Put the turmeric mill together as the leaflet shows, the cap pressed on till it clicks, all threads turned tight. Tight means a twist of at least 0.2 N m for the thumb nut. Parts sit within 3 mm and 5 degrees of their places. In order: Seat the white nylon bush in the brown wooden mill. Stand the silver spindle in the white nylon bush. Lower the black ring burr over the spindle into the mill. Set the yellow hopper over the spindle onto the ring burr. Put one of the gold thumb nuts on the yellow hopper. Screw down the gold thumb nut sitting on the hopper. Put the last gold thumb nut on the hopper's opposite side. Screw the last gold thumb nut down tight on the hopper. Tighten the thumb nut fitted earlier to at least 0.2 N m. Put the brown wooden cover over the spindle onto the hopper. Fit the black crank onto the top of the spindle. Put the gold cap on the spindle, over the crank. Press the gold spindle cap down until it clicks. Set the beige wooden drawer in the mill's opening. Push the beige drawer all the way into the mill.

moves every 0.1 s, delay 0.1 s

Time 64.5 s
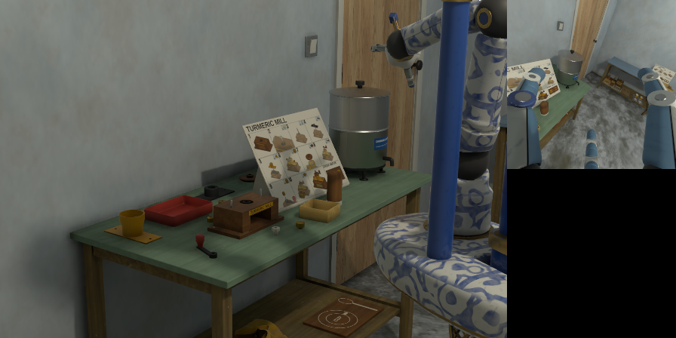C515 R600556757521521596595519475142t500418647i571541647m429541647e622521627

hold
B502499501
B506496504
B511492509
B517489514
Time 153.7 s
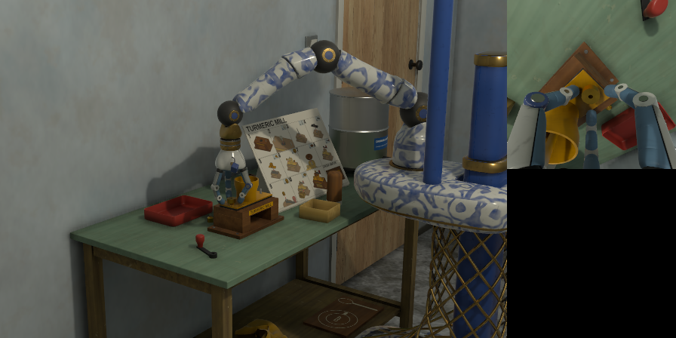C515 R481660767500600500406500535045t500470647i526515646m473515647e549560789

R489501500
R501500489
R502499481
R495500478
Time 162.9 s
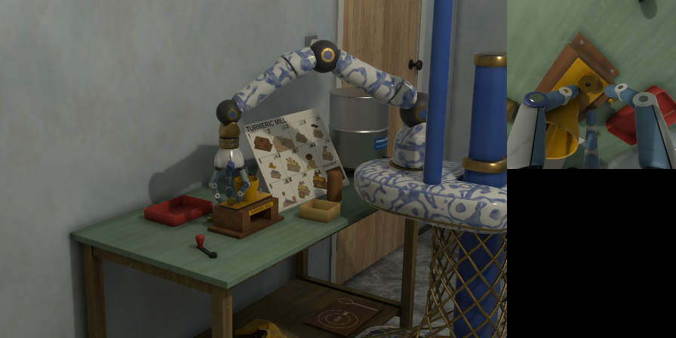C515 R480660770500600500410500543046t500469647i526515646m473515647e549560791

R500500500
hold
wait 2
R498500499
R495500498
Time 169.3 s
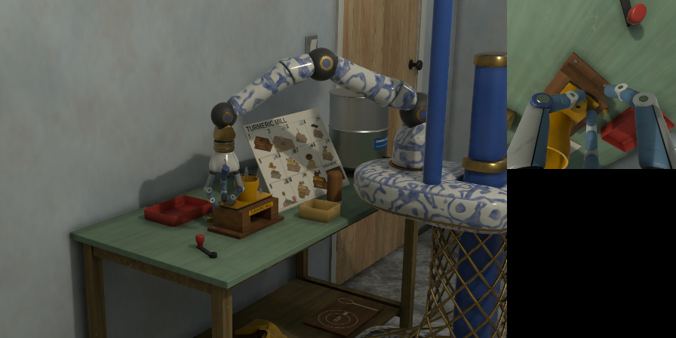C515 R477661760500600500410500543037t500482643i526515646m473515647e547565785

R501488503t500496501
R501490506t500494502
R502493511t500492503
R503496516t500492503
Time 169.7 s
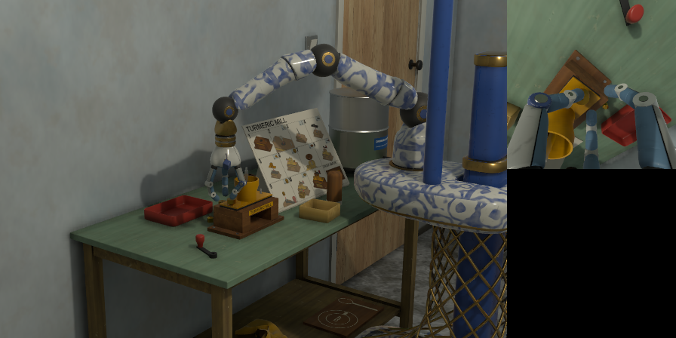C515 R478657762500600500410500543040t500478644i526515646m473515647e549562786

R504499519t500494502
R503504516
R502508511
R501510506
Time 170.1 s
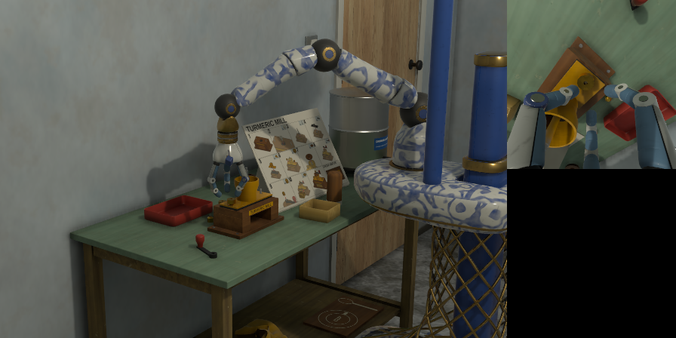C515 R479657769500600500410500543045t500470647i526515646m473515647e550559790

R500510503
R499506501
R500502500
hold
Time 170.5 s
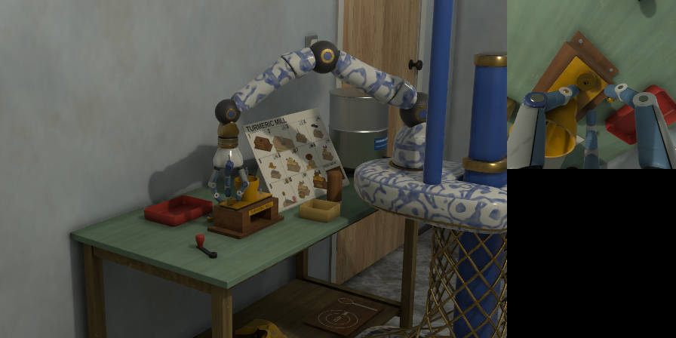C515 R479660770500600500410500543045t500469647i526515646m473515647e549561791

R500500500
hold
hold
hold
R497500498500495500500
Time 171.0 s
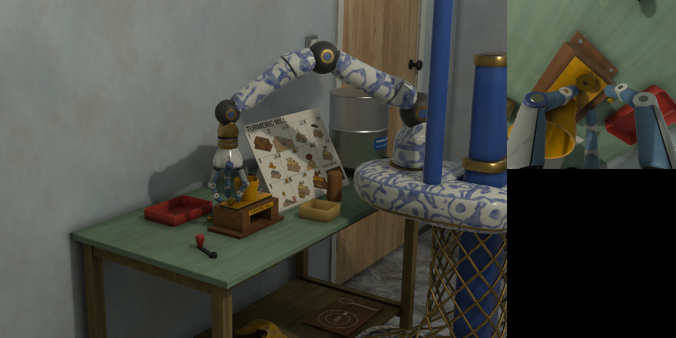C515 R479661770500600500410500543045t500469647i526515646m473515647e549561791

R494500497500491500500
R493500495500494500500
R493499493500498500500
R494499491
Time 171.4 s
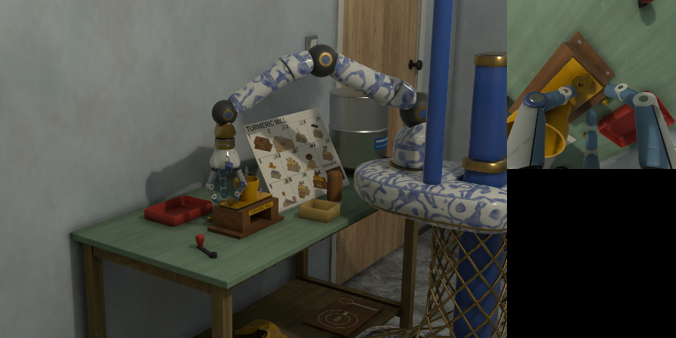C515 R477661769500600501406500535047t500468647i526515646m473515647e547563791

R494500489
R493500487t500504499
R493500486t500506499
R493500486t500508498
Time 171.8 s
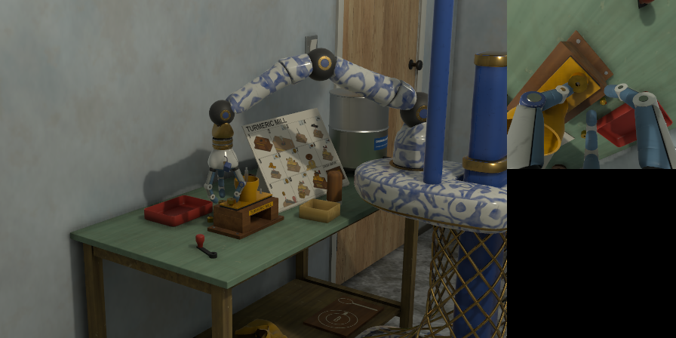C515 R476661769501600502406501534050t500463648i526515646m473515647e546566789

Rt500510498
Rt500512497
Rt500513497
R495500486t500514497
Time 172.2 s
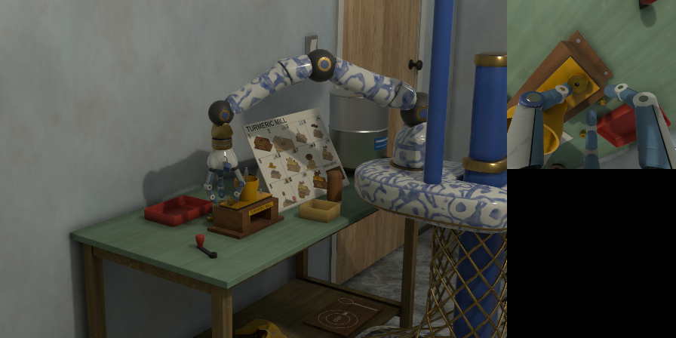C515 R476661769502600502405501532050t500463648i526515646m473515647e546567789

R496499485t500515496
R497499483t500516496
R498500482t500516496
R498499481t500515496
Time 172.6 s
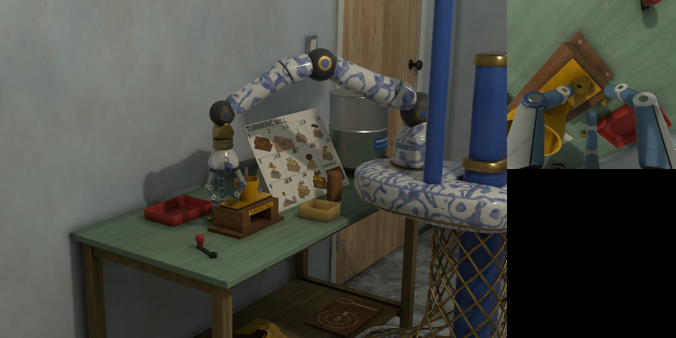C515 R477661769502600502405501532047t500467647i526515646m473515647e546566789

R498499480
R498499479t500512496
R500499479
R501498479
